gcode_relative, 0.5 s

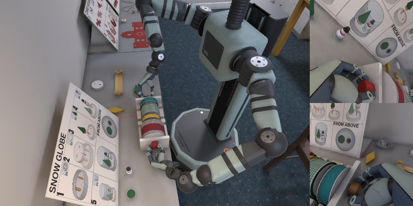R 446 7 67, 2 72 -69, 95 -23 -21, 25, tips 12 20 105, 19 57 105, 4 58 105, -11 53 102. L 507 266 63, -18 -98 5, -74 17 66, 21, tips 14 -21 104, 21 -54 104, 4 -57 105, -9 -37 47. Base. Camera 653 647 839, -23 -59 -77, -93 36 0

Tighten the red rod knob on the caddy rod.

T1 G91 G1 X0.0 Y-2.9 Z2.5 A0.0 B0.0 C0.0 S37.1
T1 M100 (thumb) 0.3 -8.8 -0.1
T1 M100 (index) -0.3 8.7 0.2
T1 M100 (middle) 0.0 8.0 0.2
T1 M100 (ring) 0.0 8.6 0.0
T2 G91 G1 X1.0 Y4.3 Z-1.0 A-0.1 B-0.2 C-0.4 S32.5
T2 M100 (thumb) -0.9 8.4 0.0
T2 M100 (index) 0.2 -8.2 0.8
T2 M100 (middle) -0.1 -8.0 0.2
T2 M100 (ring) 0.0 0.5 2.0
